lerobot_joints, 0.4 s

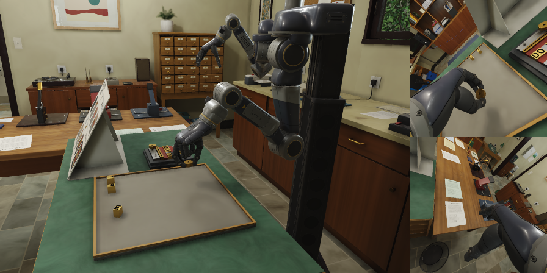R joints 92 72 -43 122 75 -108 27, 340 -401 312, 0 0 -100, 97 -26 0, 96, tips 15 -12 123, 21 106 124, 4 106 125, -13 107 122, -28 104 102. L joints 7 -2 20 126 7 -88 -8, 375 324 80, -1 0 -100, -96 -29 1, 19, tips 15 -29 124, 25 -63 125, 6 -63 125, -9 -41 57, -21 -41 51. Torso joints 582. Base. Camera 297 1156 446, 3 -95 -32, -100 -4 2
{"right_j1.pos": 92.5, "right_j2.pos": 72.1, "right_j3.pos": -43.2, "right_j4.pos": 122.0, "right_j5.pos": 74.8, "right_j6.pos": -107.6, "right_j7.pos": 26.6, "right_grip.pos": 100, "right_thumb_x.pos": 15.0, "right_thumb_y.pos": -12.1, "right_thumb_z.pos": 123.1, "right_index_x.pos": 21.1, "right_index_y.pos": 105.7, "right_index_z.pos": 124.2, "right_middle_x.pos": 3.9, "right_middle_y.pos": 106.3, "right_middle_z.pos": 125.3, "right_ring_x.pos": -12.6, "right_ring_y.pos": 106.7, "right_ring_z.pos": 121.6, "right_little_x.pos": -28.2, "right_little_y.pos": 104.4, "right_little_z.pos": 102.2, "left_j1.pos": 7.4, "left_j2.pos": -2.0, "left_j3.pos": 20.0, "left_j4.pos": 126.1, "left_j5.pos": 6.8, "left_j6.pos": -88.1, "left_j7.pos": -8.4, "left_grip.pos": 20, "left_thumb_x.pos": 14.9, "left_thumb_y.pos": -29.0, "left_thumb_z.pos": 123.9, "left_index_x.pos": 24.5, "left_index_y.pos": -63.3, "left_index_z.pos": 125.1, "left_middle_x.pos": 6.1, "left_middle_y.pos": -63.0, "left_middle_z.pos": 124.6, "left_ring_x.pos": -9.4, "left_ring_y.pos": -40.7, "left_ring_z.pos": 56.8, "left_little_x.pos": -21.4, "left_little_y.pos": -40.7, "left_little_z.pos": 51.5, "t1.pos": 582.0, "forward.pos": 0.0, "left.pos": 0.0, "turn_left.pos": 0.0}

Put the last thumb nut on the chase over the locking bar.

{"right_j1.pos": 92.5, "right_j2.pos": 72.1, "right_j3.pos": -43.1, "right_j4.pos": 122.0, "right_j5.pos": 74.9, "right_j6.pos": -107.6, "right_j7.pos": 26.6, "right_grip.pos": 100, "right_thumb_x.pos": 14.9, "right_thumb_y.pos": -12.0, "right_thumb_z.pos": 123.1, "right_index_x.pos": 21.1, "right_index_y.pos": 105.6, "right_index_z.pos": 124.2, "right_middle_x.pos": 3.9, "right_middle_y.pos": 106.3, "right_middle_z.pos": 125.3, "right_ring_x.pos": -12.6, "right_ring_y.pos": 106.7, "right_ring_z.pos": 121.6, "right_little_x.pos": -28.2, "right_little_y.pos": 104.3, "right_little_z.pos": 102.2, "left_j1.pos": -6.8, "left_j2.pos": 9.4, "left_j3.pos": 6.0, "left_j4.pos": 114.6, "left_j5.pos": -13.1, "left_j6.pos": -88.9, "left_j7.pos": 16.8, "left_grip.pos": 4, "left_thumb_x.pos": 16.4, "left_thumb_y.pos": -44.4, "left_thumb_z.pos": 119.2, "left_index_x.pos": 22.5, "left_index_y.pos": -55.1, "left_index_z.pos": 122.5, "left_middle_x.pos": 5.6, "left_middle_y.pos": -56.9, "left_middle_z.pos": 122.3, "left_ring_x.pos": -10.0, "left_ring_y.pos": -41.7, "left_ring_z.pos": 56.2, "left_little_x.pos": -21.2, "left_little_y.pos": -41.2, "left_little_z.pos": 50.9, "t1.pos": 582.0, "forward.pos": -0.1, "left.pos": 0.1, "turn_left.pos": 0.0}
